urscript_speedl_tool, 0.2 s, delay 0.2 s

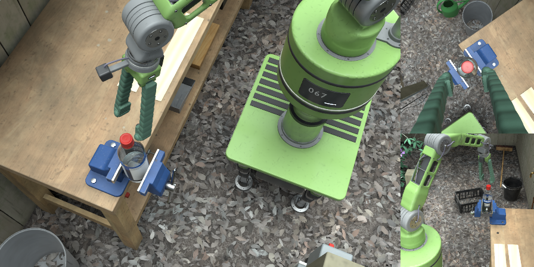R -151 942 492, -20 97 -12, -65 -4 76, 60. Camera 1327, 1 90 44, 100 -1 0

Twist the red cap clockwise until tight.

speedl(in_tool([-0.044, -0.009, -0.045, -0.04, 0.16, 0.00]), a=5)
rq_move(146)
